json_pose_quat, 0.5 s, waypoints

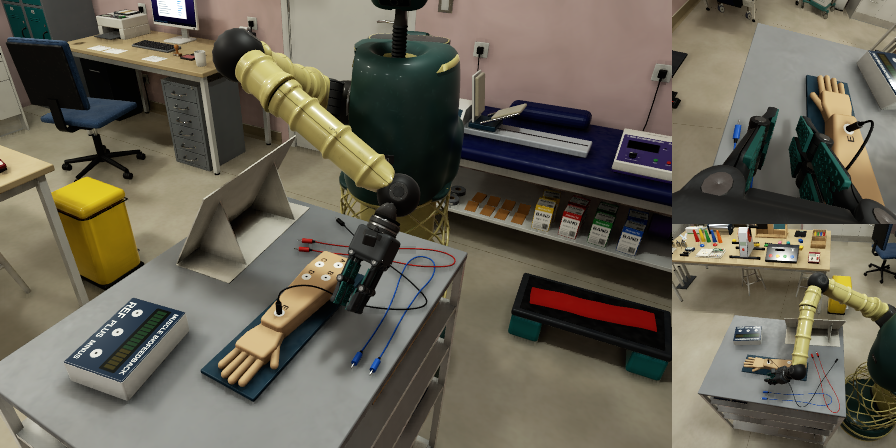R 832 60 123, 63 -27 -73, -40 -92 -1, 27. Base. Camera 1581 256 800, -81 -24 -54, -28 96 -1
{"arm": {"position": [0.832, 0.060, 0.123], "rotation": [0.073, 0.909, -0.191, 0.362], "gripper": 0.027}, "base": [0.000, 0.000, 0.000]}

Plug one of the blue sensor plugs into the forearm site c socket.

{"arm": {"position": [0.830, 0.099, 0.056], "rotation": [0.049, 0.817, -0.077, 0.569]}}
